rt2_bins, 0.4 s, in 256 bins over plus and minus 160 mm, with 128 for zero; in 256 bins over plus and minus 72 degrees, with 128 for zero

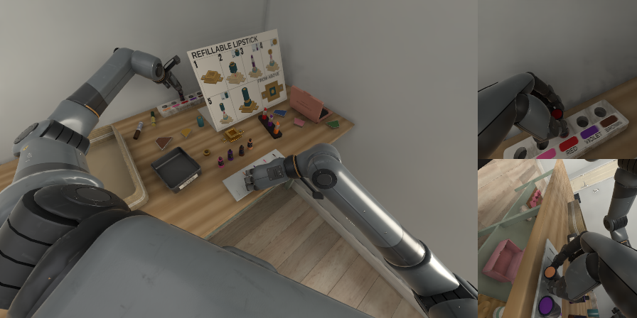R 366 75 23, 25 47 -85, -70 69 17, 6, tips 16 30 123, 25 62 124, 6 44 70, -13 40 62. L 669 544 84, 36 -19 -91, -60 -80 -7, 13, tips 17 -33 123, 25 -62 124, 6 -63 124, -14 -43 56. Base. Head 22 54. Camera 118 27 491, 55 22 -81, 37 -93 0

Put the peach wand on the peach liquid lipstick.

0 128 128 128 128 128 128 255 128 128 128 128 129 128 128 128 125 128 129 126 128 128 124 128 128 128 255 128 128 128 128 128 128 128 128 128 128 128 128 128 128 128 128 128
